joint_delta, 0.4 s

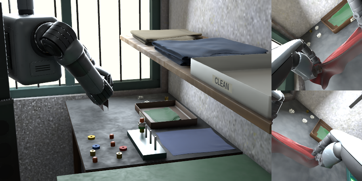R joints 39 -1 -69 96 -2 -112 95, 440 138 127, 1 0 -100, 94 -33 1, 0, tips 11 47 119, 24 48 124, 6 62 123, -13 49 121. L joints -7 61 -12 127 45 -58 20, 491 293 114, 0 -1 -100, -95 32 0, 0, tips 17 -34 122, 23 -47 124, 6 -47 124, -13 -48 121. Torso joints 633. Base. Camera -483 -1568 633, 53 81 -26, 84 -55 -1

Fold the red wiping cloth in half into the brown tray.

R487570463572473491517500t512533479i497472483m500489496r500500500 L482456466533397522539500t507458476i498527484m500513492r500500500 B500500500
